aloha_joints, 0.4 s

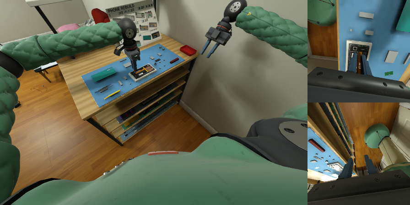R joints 62 78 -54 111 -63 95 -80, 614 -455 157, -20 46 -86, -91 -41 0, 34. L joints 86 27 -86 108 87 -93 -170, 691 -32 85, 0 0 -100, 95 32 0, 12. Torso joints 579. Base. Camera 131 -22 505, 54 -13 -83, -24 -97 0
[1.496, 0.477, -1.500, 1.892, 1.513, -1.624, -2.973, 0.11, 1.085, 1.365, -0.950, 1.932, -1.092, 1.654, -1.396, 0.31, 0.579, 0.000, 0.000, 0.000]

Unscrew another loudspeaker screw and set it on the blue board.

[1.487, 0.475, -1.501, 1.891, 1.506, -1.622, -2.762, 0.00, 1.082, 1.365, -0.951, 1.932, -1.094, 1.651, -1.399, 0.31, 0.582, 0.000, 0.000, 0.000]
